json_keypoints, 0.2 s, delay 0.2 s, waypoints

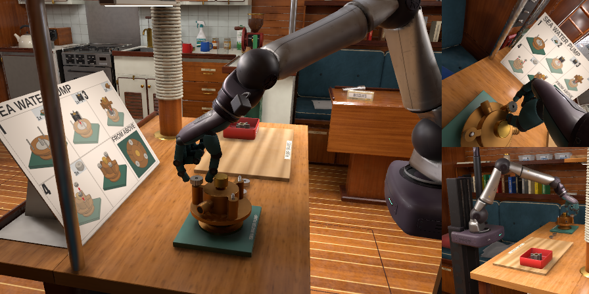R 566 337 116, -1 -1 -100, 98 21 -1, 17, tips 15 24 124, 15 70 125, 7 43 72, -10 40 64, -21 39 57. Base. Camera 342 964 432, 25 -90 -36, -96 -27 1
{"arm": {"points": [567.0, 338.3, 235.9, 547.8, 333.1, 116.1, 584.0, 340.8, 115.7], "thumb": [14.9, 24.5, 124.3], "index": [15.2, 69.6, 125.0], "middle": [6.5, 43.3, 71.7], "ring": [-9.9, 40.5, 63.6], "little": [-21.3, 39.0, 56.8]}, "base": [0.0, 0.0, 0.000]}

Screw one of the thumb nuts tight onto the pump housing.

{"arm": {"points": [567.2, 338.4, 236.5, 558.0, 321.0, 116.6, 575.5, 354.6, 116.4], "thumb": [14.7, 24.4, 124.4], "index": [15.2, 68.8, 125.0], "middle": [6.5, 43.1, 74.4], "ring": [-9.9, 40.3, 66.3], "little": [-20.7, 39.4, 59.6]}, "base": [-0.4, -0.2, 0.000]}
